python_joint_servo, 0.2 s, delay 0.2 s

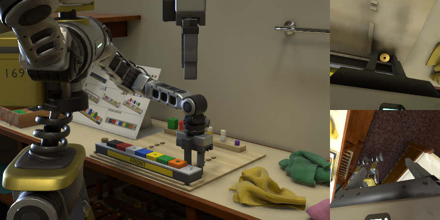R joints -3 115 32 112 -56 104 -145, 313 -345 1229, 0 0 -100, 0 -100 0, 110. L joints 27 53 -54 108 52 -83 93, 361 259 805, 1 0 -100, 73 -68 0, 36. Torso joints 472. Base. Camera 273 -1180 1361, 0 97 -24, 100 0 0
right.servo_j([-0.059, 2.000, 0.556, 1.962, -0.972, 1.811, -2.538])
right.gripper.move(0.110)
left.servo_j([0.477, 0.924, -0.934, 1.883, 0.916, -1.448, 1.617])
left.gripper.move(0.036)
torso.move(0.472)
base.move(0.000, 0.000, 0.000)

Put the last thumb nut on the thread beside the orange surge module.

left.servo_j([0.482, 0.929, -0.929, 1.896, 0.924, -1.462, 1.621])
left.gripper.move(0.017)
